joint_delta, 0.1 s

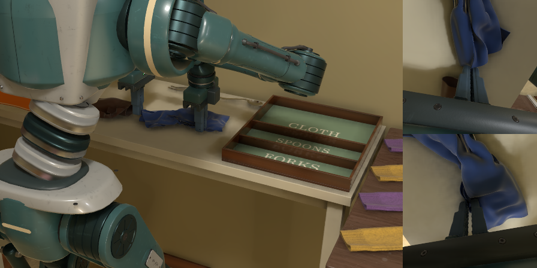R joints 57 39 -82 108 58 -83 -18, 403 -133 15, 7 3 -100, 100 -6 7, 7. L joints 70 23 -95 99 71 -81 -15, 400 45 28, -1 0 -100, -100 6 1, 2. Torso joints 376. Base. Camera -886 -650 719, 82 33 -46, 38 -93 1

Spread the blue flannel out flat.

R500500500499500500500497 L500500500500500500499498 B500500500
